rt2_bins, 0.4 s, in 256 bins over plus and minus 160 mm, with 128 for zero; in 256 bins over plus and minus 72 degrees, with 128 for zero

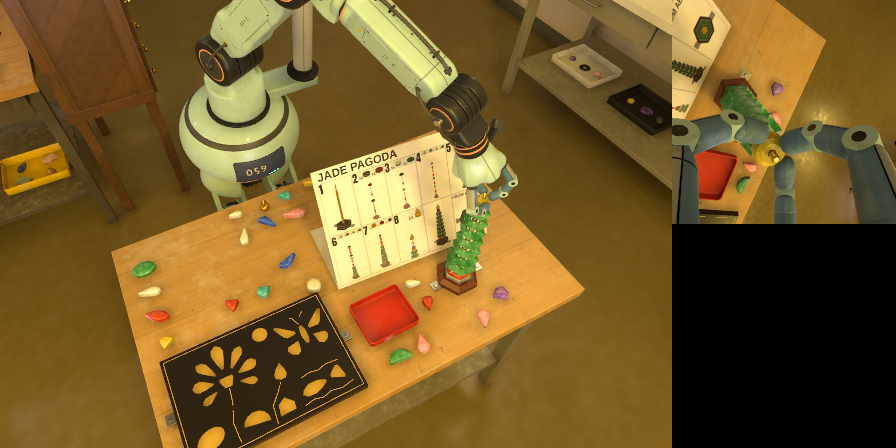R 571 314 295, 23 36 -90, 97 -7 22, 18, tips 0 -22 133, 4 3 132, -20 12 132. Base. Camera 986 -232 1029, -54 27 -79, 46 89 -2

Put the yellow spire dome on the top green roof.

0 128 128 120 128 128 128 249 128 128 128 128 128 128 128 128 128 128 128 128
